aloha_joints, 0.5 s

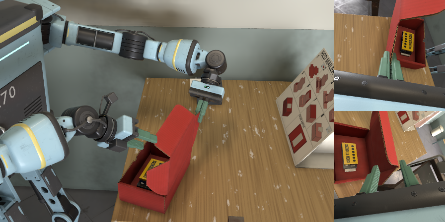R joints 98 38 -95 108 61 -39 -18, 526 -32 273, 53 58 -62, 76 -1 65, 44. L joints 78 27 -56 33 110 -91 -88, 593 243 178, -6 -76 -64, -100 2 7, 2. Torso joints 519. Base. Camera 860 -729 917, -30 76 -58, 93 36 -1
[1.356, 0.478, -0.979, 0.584, 1.924, -1.597, -1.536, 0.02, 1.716, 0.658, -1.657, 1.885, 1.071, -0.689, -0.314, 0.40, 0.519, 0.000, 0.000, 0.000]

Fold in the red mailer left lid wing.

[1.357, 0.478, -0.980, 0.585, 1.924, -1.598, -1.536, 0.00, 1.718, 0.863, -1.621, 1.845, 1.727, -0.749, -0.744, 0.40, 0.519, 0.000, 0.000, 0.000]
